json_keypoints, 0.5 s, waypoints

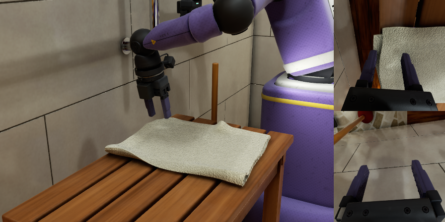R 371 72 644, 0 0 -100, 0 100 0, 68. L 296 377 488, -10 -17 -98, -99 8 9, 38. Camera -207 1156 808, 50 -80 -32, -85 -52 -2
{"right": {"points": [370.3, 72.2, 764.2, 370.7, 28.0, 644.3, 370.6, 116.0, 644.1]}, "left": {"points": [308.1, 397.8, 605.5, 267.4, 379.3, 490.4, 325.1, 374.8, 485.4]}}

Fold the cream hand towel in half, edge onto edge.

{"right": {"points": [370.8, 72.5, 764.5, 370.6, 28.2, 644.6, 370.6, 116.2, 644.4]}, "left": {"points": [311.3, 395.2, 586.6, 268.8, 380.8, 471.6, 326.4, 375.7, 465.6]}}
